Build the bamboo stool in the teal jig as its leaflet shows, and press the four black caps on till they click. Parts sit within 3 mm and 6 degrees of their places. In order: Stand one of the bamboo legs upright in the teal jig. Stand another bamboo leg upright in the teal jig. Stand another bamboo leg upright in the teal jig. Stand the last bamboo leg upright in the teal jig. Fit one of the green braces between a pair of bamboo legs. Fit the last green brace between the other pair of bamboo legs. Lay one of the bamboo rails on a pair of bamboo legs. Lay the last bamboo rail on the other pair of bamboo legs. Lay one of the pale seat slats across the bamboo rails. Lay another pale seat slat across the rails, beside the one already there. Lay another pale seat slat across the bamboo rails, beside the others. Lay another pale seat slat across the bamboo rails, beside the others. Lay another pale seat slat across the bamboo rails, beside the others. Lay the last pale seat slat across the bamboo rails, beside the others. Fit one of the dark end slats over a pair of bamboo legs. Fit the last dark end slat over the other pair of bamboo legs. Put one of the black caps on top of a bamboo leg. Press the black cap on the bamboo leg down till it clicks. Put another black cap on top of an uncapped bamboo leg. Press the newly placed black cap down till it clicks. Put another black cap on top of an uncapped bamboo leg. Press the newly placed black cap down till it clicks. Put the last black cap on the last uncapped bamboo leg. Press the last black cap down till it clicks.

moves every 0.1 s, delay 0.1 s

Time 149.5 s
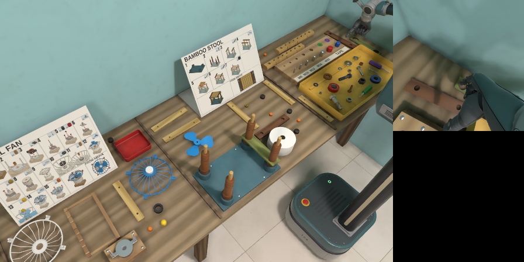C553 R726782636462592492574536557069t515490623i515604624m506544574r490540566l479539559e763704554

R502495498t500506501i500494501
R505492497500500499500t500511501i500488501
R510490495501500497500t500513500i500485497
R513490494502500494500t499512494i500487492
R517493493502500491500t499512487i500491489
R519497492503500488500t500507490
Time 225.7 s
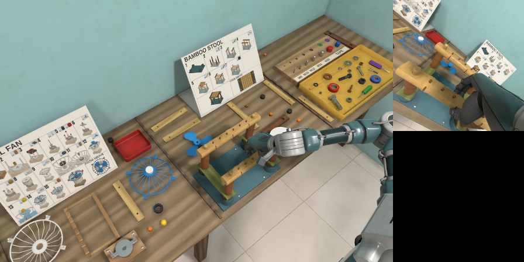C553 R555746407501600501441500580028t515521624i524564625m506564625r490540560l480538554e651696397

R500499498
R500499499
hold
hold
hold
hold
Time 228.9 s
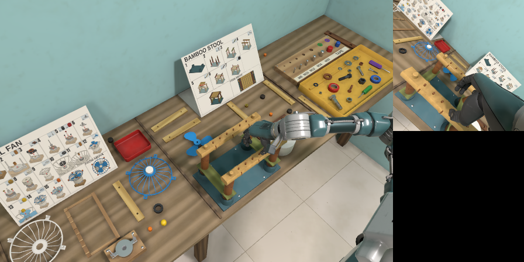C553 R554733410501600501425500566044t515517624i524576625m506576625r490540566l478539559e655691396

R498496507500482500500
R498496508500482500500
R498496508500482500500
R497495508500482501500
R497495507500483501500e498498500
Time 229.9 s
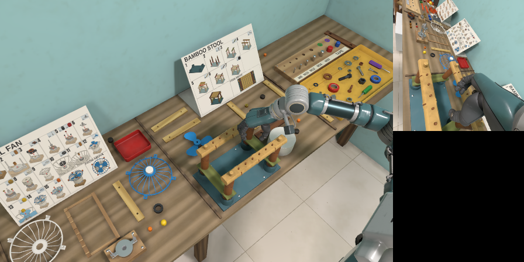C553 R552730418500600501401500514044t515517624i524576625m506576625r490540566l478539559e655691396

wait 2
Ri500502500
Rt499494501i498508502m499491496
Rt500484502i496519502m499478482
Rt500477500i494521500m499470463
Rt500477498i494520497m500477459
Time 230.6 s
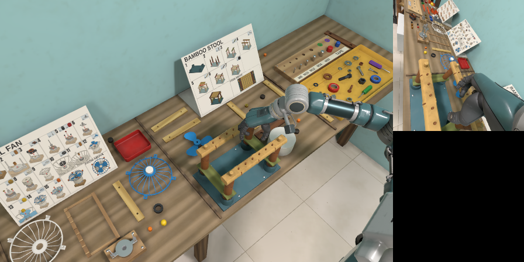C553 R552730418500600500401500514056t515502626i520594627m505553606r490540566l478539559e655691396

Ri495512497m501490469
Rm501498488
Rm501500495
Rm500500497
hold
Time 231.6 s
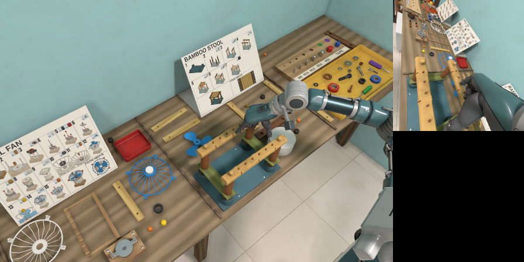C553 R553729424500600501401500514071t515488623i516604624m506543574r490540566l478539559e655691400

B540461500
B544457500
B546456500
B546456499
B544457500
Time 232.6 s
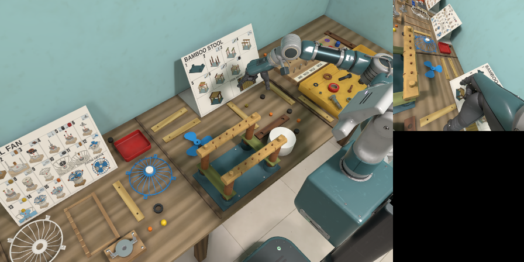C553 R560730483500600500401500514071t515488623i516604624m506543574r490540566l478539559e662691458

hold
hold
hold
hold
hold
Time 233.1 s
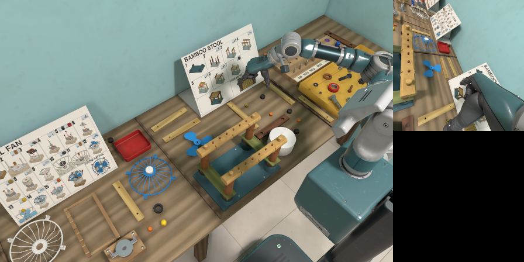C553 R560730483500600501401500514071t515488623i516604624m506543574r490540566l478539559e662691462

hold
hold
hold
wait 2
R500500500t500502501i499499500
R499502502500498500500t500511501i499494501
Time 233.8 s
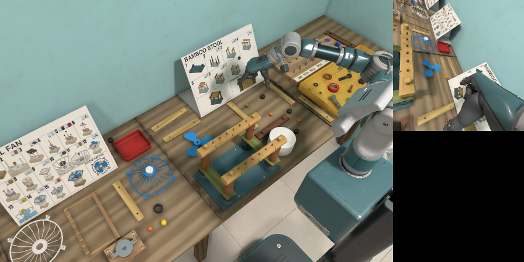C553 R560730484500600500401500514071t515488623i516604624m506543574r490540566l478539559e662691462

R498505505500495500500t501515501i500489501
R498510510500491500500t500514499i500491500
R498515515500488500500t500510494
R497521516500485500500t500511486i500493491
R497526514500482500500t501510484i500490485
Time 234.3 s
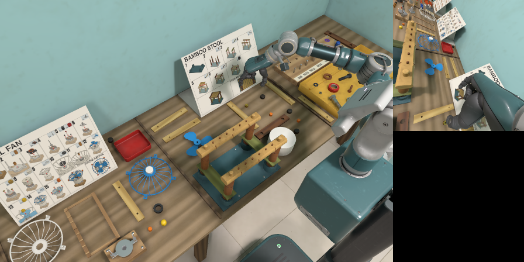C553 R559734489500600500400500502047t515505623i515591626m506543574r490540566l478539559e659694463

R497530509500481500500t501509488i501489483
R498532506501481500500i501491489
R499533503501481500500t500503498i501497496
R499533503500481500500t500504499i500497499e480514502
R499534503500482500500t500502499
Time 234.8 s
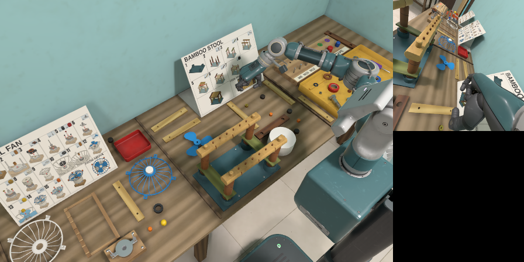C553 R558751495500600500405500468027t516518607i516576608m506543574r490540566l478539559e650702465

R499535502500483500500t500506499i501494498m500500498r500500498l501501499
R499538501500485500500t500500501i500499500m500500501r500500501l501500500
R499541501501489500500t501504500i501495499m500500499r500500499l501500499
R500540500501493500500t500498500i500501501m500500501r500500501l500500501
R500536499t500500499i500497500e486515498
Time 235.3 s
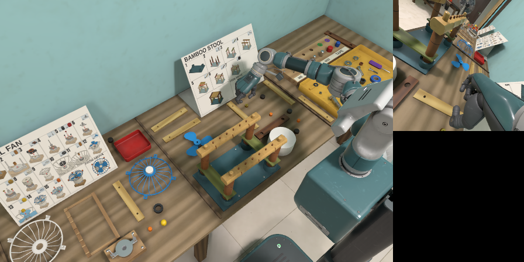C553 R558773497500600500419500441020t517522606i517571607m506543574r490540565l479539559e637713464

R500527499500499500500t500498500i500502501
R500517499
R500508498i500502500
hold
hold
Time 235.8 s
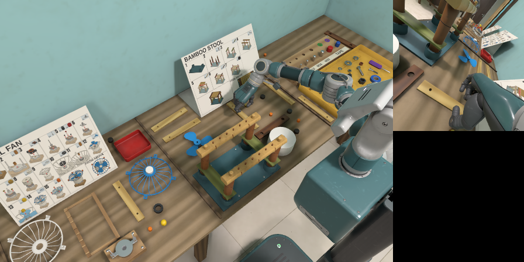C553 R558784497500600499420499440022t517521606i517572608m506543574r490540566l479539560e635717464

hold
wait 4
R500506498
R500513498
R500520498
R500523498
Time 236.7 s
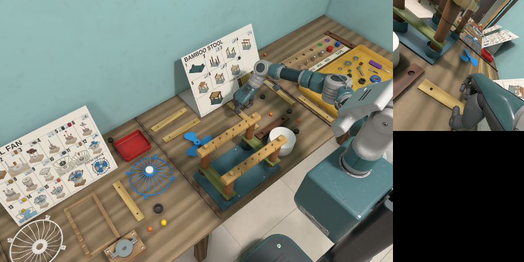C553 R558788497500600500420499440022t517521606i517572607m506543574r490540566l479539560e633719463

R500519498
R500511498
R500504498
hold
hold
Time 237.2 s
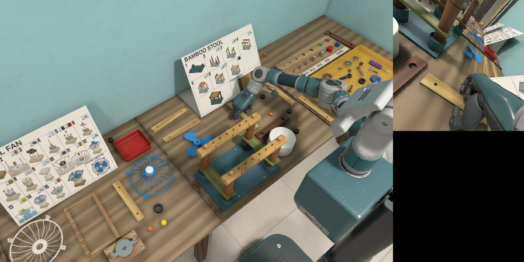C553 R558795497500600499420499440022t517521606i517572607m506543574r490540566l479539560e632722462

hold
R500500499
R500502499
R500503498
R500504498
R500504499
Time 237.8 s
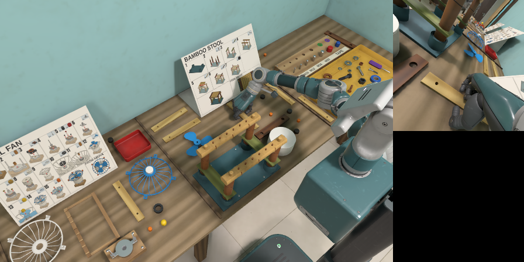C553 R558796497500600500420499440022t517521606i517572607m506543574r490540566l479539560e631723462

R500499498
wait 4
Ri499501501
hold
Rt500505500i500496500
R500499499
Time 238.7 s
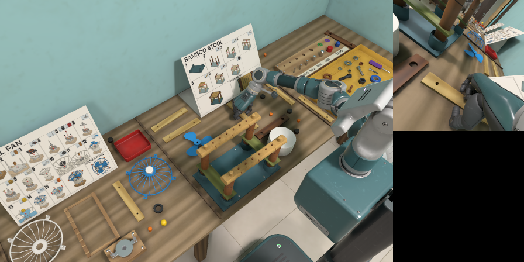C553 R558796497500600500420499440022t517521606i517573607m506543574r490540566l479539560e631723462

R500498499i500495500
Rt500502500i500495500
Rt500502500
R500499498t500499499i500499499
Rt500502499i500498498m500500498r500500498l500500498
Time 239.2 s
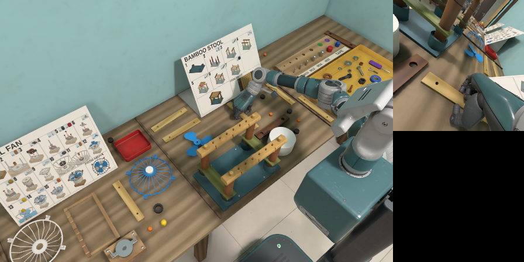C553 R558796497500600500420499440015t517525607i517567608m506543574r490540566l479539560e631723462

Rt501504498i501495497m500500497r500500497l501500497
Rl502499499
Rt500503499i501496499l501500498
hold
Rl500500498
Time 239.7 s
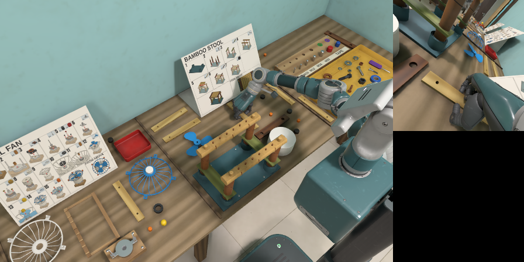C553 R558796497500600500420499440014t518526606i517567607m506543571r490540563l480539557e631723462

hold
hold
Rl501499499
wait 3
R500496499
R500491499
R500481498
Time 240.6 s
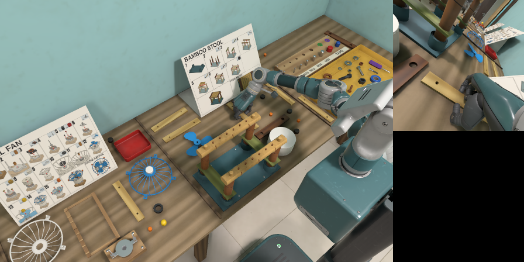C553 R558796497500600500420499440014t517526606i518567607m506543571r490540563l480538555e631723462

R500471498
R500460498
R500452498
R499448496e509476506
R498447493e509475505
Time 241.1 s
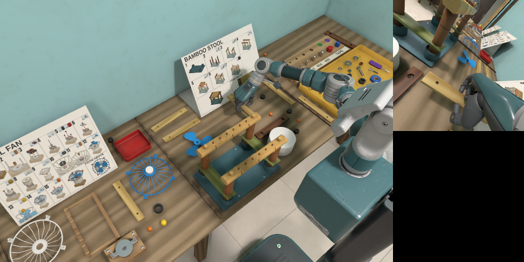C553 R558779497499600500420499440014t517526606i518567607m506543571r490540563l480538555e637716464

R497446489e508478504
R496447485e507480503
R495448483e504480503
R494449481e503481502
R493451479e503481501
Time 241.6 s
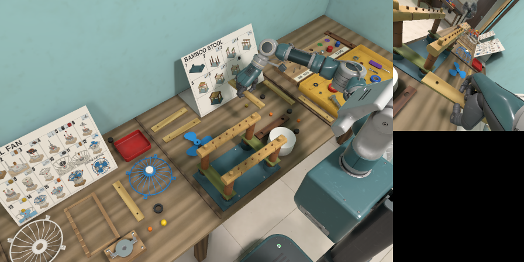C553 R556751491499600500420499440014t517526606i518567607m506543571r490540563l480538555e642704466

R492456476
R491465470500500499500
R489474463
R487485456
R485493451
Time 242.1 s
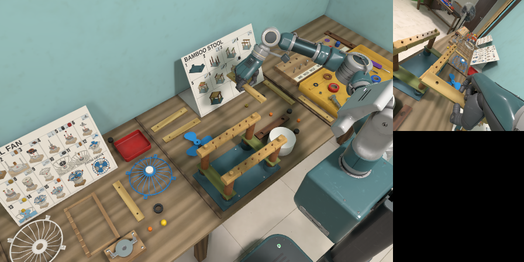C553 R551730477500600500420500440014t517526606i518567607m506543571r490540563l480538555e643695466

R484498448e496496501
R483499447500500501500
R483499447
R484499447
R484500447
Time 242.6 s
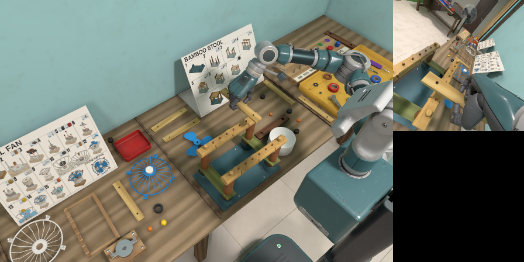C553 R542728447500600501420500440014t517526606i518567607m506543571r490540563l480538555e638693467

R484501447
R484503447e477496500
R484505448e475493499
R485510451e473499498
R487516457500501500500e474503497
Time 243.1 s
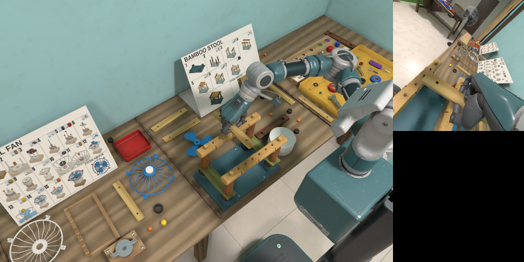C553 R534730422500600500420500440014t517526606i518567607m506543571r490540563l480538555e627691467

R491519467
R494518477
R497514486
R498510493
R499506498
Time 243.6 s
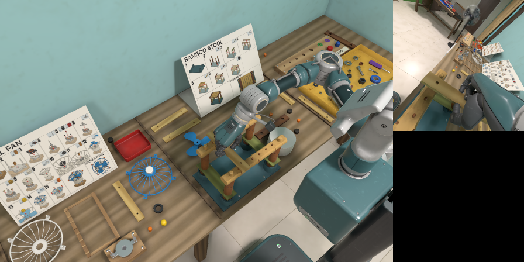C553 R529739407500600500419501441014t517526606i518567607m506543571r490540563l480538555e616694465

hold
hold
R500499498
hold
R499502498
R498504499
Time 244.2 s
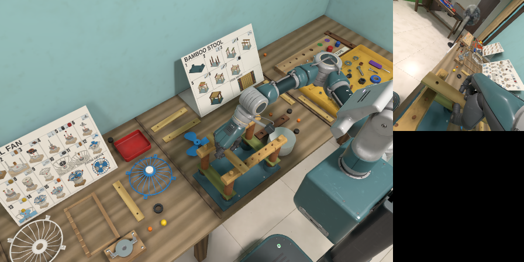C553 R529740407500600500419500441014t517526606i518567607m506543571r490540563l480538555e616695465

R498505499499499500500
R498505498
R499505498
R499506498
R499506498
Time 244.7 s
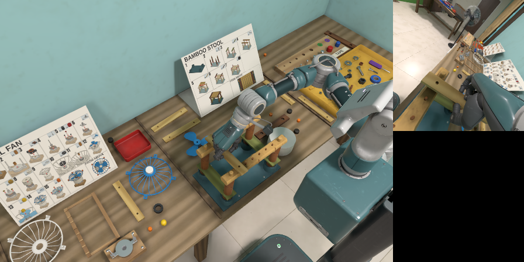C553 R528743407500600499420500440014t517526606i518567607m506543571r490540563l480538555e615696465

R500505498
R500505499
R500506499
R500506498
R500499498
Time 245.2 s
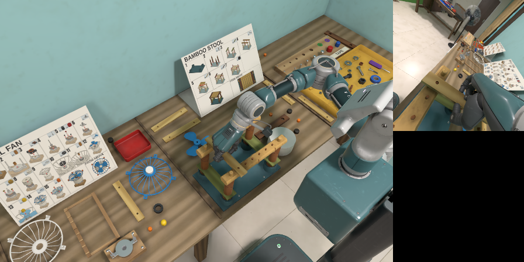C553 R528745407500600499420499440014t517526606i518567607m506543571r490540563l480538555e616698465

hold
hold
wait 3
Rt500501499i500498499l500500499
Rt500501500i500499500l500500499
Rt500499500i500501500l500500501
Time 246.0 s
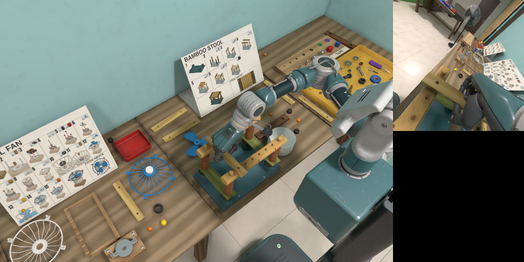C553 R528745407500600499420500440014t517526606i518567607m506543571r490540563l480538555e615698465

Rt500498500i500501500l500500501
Rt500497500i500502500
Rt500497500i500503499
Ri500502500
Rm500500501r500500501l500500501
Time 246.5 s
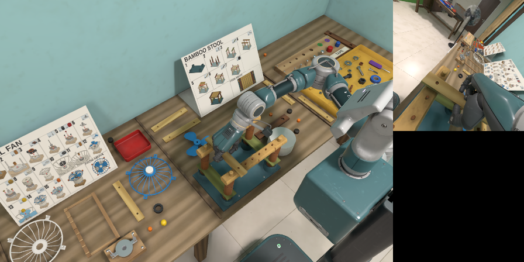C553 R528745407500600499420500440018t517523606i517570607m506543571r490540563l479538556e615698465

Rm500500502r500500502l500501503
Ri499501500
Rm500500502r500500502l500501503
hold
hold
hold
